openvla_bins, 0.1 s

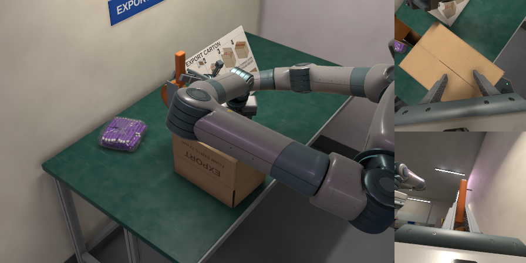R -62 -191 1530, -54 -4 -84, -75 -44 50, 22. L 116 3 1506, -2 57 82, 100 -6 7, 80. Base. Camera 1204, 0 -77 -64

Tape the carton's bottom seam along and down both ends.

128 125 125 128 128 128 0 128 128 128 128 128 128 159 128 128 128
